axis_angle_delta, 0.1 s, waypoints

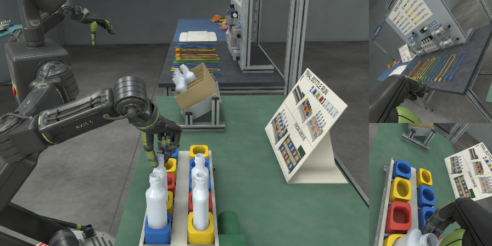R 181 -596 217, 1 0 -100, 86 52 1, 15, tips 15 30 124, 24 61 125, 6 60 125, -10 42 56, -22 42 51. L 372 413 337, 30 11 -95, -89 -32 -32, 96, tips 15 12 123, 21 -106 124, 4 -106 125, -13 -107 122, -28 -104 102. Base. Camera -144 -1337 654, 43 81 -39, 88 -48 -2

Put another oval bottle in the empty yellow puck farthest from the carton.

right position: 0.0 0.0 0.0; rotation: -0.61 0.24 -0.75 0.7; gripper: 0.1; thumb: 0.0 -0.1 0.0; index: 0.0 -0.1 0.0; middle: 0.0 -0.1 0.0; ring: 0.0 -0.1 0.1; little: 0.0 0.0 0.0
left position: 0.1 0.0 -0.1; rotation: -0.56 0.83 -0.07 0.1
base: 0.0 0.0 0.0
